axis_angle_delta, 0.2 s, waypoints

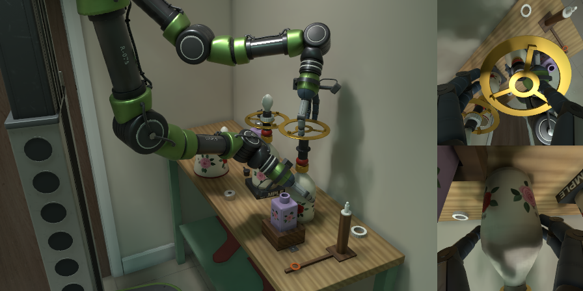R 579 -116 93, 66 18 -73, -26 97 0, 84, tips 0 -50 145, 12 51 146, -12 51 146. L 596 -97 305, 2 2 -100, -63 -78 -2, 90, tips 0 54 146, 12 -53 147, -12 -53 147. Base. Camera 90 -1108 792, 21 87 -44, 97 -25 -3

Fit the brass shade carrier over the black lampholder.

right position: 0.0 0.0 0.1; rotation: 0.99 -0.13 -0.08 0.2; gripper: 7.0; thumb: 0.0 3.0 -0.3; index: 0.0 -2.5 -0.2; middle: 0.0 -2.4 -0.2
left position: 0.0 0.0 -0.4; rotation: -0.26 0.57 0.78 0.5; gripper: 7.5; thumb: 0.0 -0.8 0.1; index: 0.0 0.6 0.1; middle: 0.0 0.6 0.1
base: 0.0 0.0 0.0
